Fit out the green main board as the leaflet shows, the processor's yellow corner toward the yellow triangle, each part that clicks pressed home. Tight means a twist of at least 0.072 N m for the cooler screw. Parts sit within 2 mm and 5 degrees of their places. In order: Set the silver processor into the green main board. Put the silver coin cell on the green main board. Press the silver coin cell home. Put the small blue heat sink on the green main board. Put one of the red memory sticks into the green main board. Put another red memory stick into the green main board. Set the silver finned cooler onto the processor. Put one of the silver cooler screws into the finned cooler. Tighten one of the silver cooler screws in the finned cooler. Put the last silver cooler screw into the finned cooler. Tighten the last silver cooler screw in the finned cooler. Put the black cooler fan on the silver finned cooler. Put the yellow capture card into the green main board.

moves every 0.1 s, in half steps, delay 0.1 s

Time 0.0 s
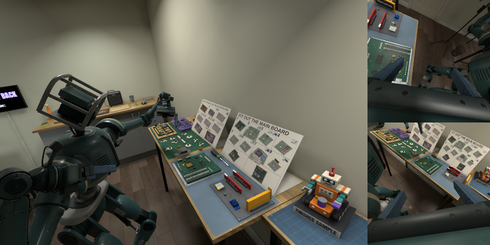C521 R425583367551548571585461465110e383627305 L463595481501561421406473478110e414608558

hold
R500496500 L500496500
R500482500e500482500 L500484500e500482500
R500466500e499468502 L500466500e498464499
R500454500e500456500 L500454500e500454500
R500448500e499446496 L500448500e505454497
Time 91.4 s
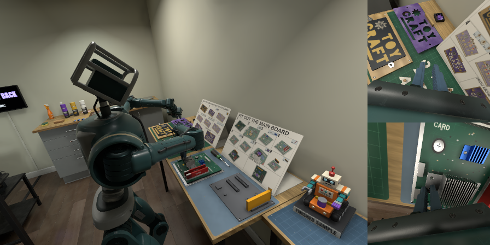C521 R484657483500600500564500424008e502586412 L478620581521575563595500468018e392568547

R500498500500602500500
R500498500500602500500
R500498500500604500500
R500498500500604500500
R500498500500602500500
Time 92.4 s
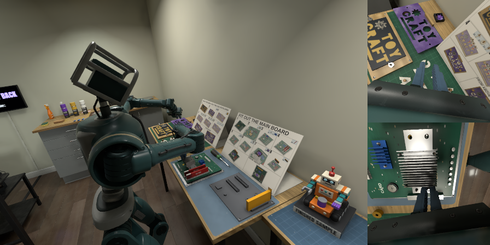C521 R484657483500600500414500448008e502589411 L478620581521575563595500468018e392568547

R499496502500498500510
R499496502500498500506
hold
hold
hold
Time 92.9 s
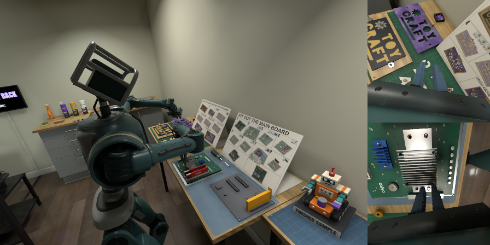C521 R483656483500600501414500448014e502589412 L478620581521575563595500468018e392568547

R501494498
R501486498500494500500
R502488499500458500500
R502496499500418500500
R500500500500400500500
R500500500501396498500
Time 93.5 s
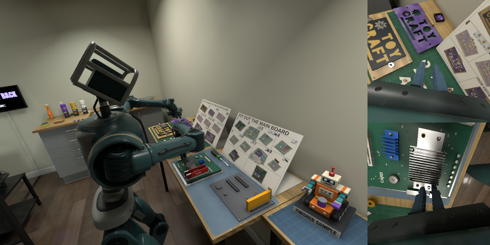C521 R484654483500600501435500424014e502587411 L478620581521575563595500468018e392568547

R500500500501396498500
R500500500498398499500
R500500500498398499500
R500500500500396500500
R500500500500396500500
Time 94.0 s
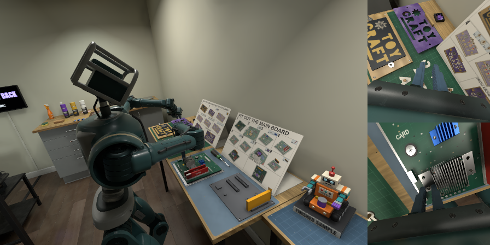C521 R484654483500600500526500403014e502585412 L478620581521575563595500468018e392568547

R500500500500396500500
R500500500500398500500
R500500500500398500500
R500500500500396500500
R500500500500396500500
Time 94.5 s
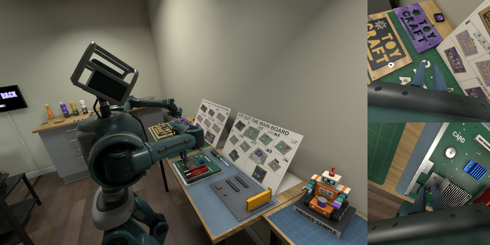C521 R484654483500600500594500467014e502584412 L478620581521575563595500468018e392568547

R500500500500396500500
R500500500500398500500
R498500499500398500500
R498500499500396500500
R500500500500396500500
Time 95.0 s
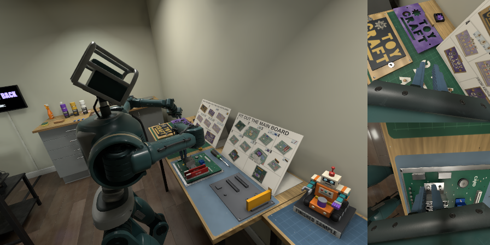C521 R484654483500600500580500560014e502583412 L478620581521575563595500468018e392568547

R502500501500396500500
R502500501500398500500
R500500500500398500500
R500500500500396500500
R500500500501396498500
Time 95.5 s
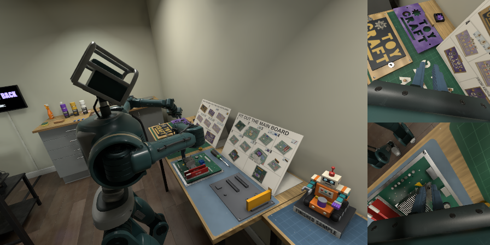C521 R484654483500600501496499600014e502583412 L478620581521575563595500468018e392568547

R500500500501398498500
R500500500500398500500
R500500500498396499500
R500500500498396499500
R498500499500396500500
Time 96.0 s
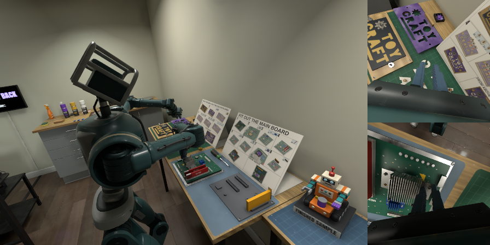C521 R484654483500600501415500552014e502582412 L478620581521575563595500468018e392568547

R500502500500404500500
R500508500500440500500
R500514500
R500512500
hold
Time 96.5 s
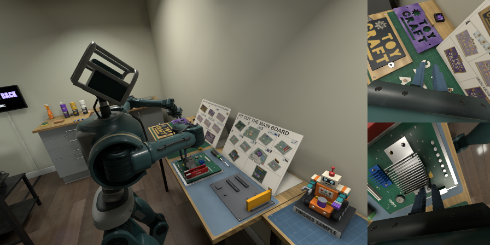C521 R484656483500600501401500489014e502583412 L478620581521575563595500468018e392568547

hold
hold
R500500500500500500486
hold
hold
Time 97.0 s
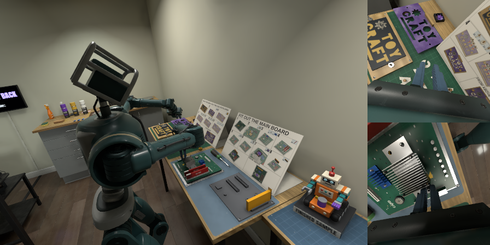C521 R484656483500600501401500489008e502583413 L478620581521575563595500468018e392568547

hold
R502500501500524500500
R502500501500564500500
R502500501500592500500
R502500501500602500500
